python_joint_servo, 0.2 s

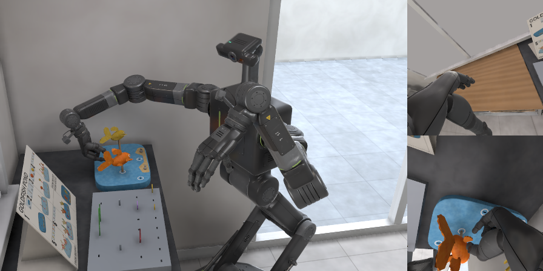R joints 90 59 -105 59 105 -102 44, 385 -458 111, -73 51 -45, 21 -46 -86, 11, tips 15 28 124, 15 65 125, 7 44 72, -10 41 63, -22 40 56. L joints 99 55 -38 90 71 -115 23, 455 379 482, 0 0 -100, -100 0 0, 96, tips 15 12 123, 21 -106 124, 4 -106 125, -13 -107 122, -28 -104 102. Torso joints 303. Base. Camera 1043 1140 1089, -53 -72 -46, -81 58 3
right.servo_j([1.566, 1.037, -1.838, 1.035, 1.840, -1.783, 0.759])
right.gripper.move(0.011)
right.move_thumb(0.015, 0.028, 0.124)
right.move_index(0.015, 0.065, 0.125)
right.move_middle(0.007, 0.044, 0.072)
right.move_ring(-0.010, 0.041, 0.063)
right.move_little(-0.022, 0.040, 0.056)
left.servo_j([1.722, 0.961, -0.663, 1.567, 1.247, -2.011, 0.400])
left.gripper.move(0.096)
left.move_thumb(0.015, 0.012, 0.123)
left.move_index(0.021, -0.106, 0.124)
left.move_middle(0.004, -0.106, 0.125)
left.move_ring(-0.013, -0.107, 0.122)
left.move_little(-0.028, -0.104, 0.102)
torso.move(0.303)
base.move(0.000, 0.000, 0.000)

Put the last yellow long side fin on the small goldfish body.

right.servo_j([1.651, 1.039, -1.828, 1.106, 1.770, -1.830, 0.798])
right.gripper.move(0.009)
right.move_thumb(0.015, 0.030, 0.124)
right.move_index(0.015, 0.064, 0.125)
right.move_middle(0.006, 0.044, 0.074)
right.move_ring(-0.010, 0.041, 0.065)
right.move_little(-0.021, 0.039, 0.059)
left.servo_j([1.721, 0.962, -0.662, 1.568, 1.248, -2.012, 0.400])
